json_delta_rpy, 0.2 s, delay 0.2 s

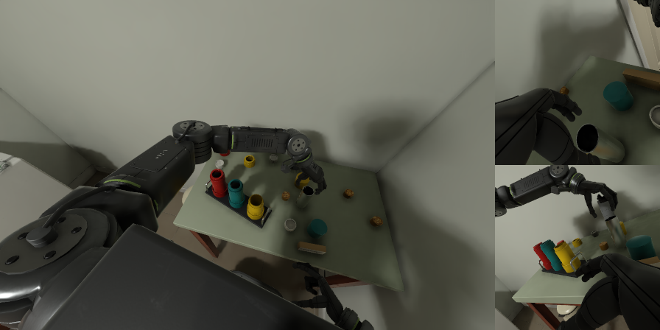R 198 -86 103, -17 92 -34, 98 18 0, 76, tips 13 -5 105, 20 83 105, 5 84 105, -9 34 55, -18 33 50. L 497 -53 148, -1 0 -100, 7 100 0, 57, tips 13 -4 105, 20 -75 105, 5 -74 105, -8 -34 56, -18 -33 50. Base. Head 23 52. Camera 122 28 676, 57 24 -78, 39 -92 0

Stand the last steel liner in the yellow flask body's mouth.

{"right": {"position": {"x": -0.1, "y": 0.3, "z": 0.1}}, "left": {"position": {"x": -0.1, "y": 0.4, "z": 0.1}, "grip": 0.73}}
